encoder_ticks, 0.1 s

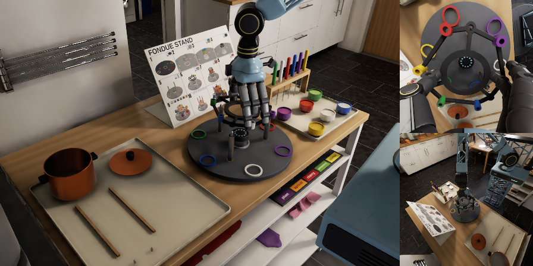R joints 62 52 59 117 -60 50 -120, 608 -168 159, -1 2 -100, -88 47 2, 106, tips 0 -68 176, 30 95 176, 0 62 179, -30 101 174. Torso joints 644. Camera 71 637 727, 55 -61 -57, -74 -67 0
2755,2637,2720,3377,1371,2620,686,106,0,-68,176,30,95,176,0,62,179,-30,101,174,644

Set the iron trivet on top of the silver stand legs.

2748,2637,2714,3375,1370,2625,692,91,0,-34,174,30,95,176,0,15,171,-30,95,176,644
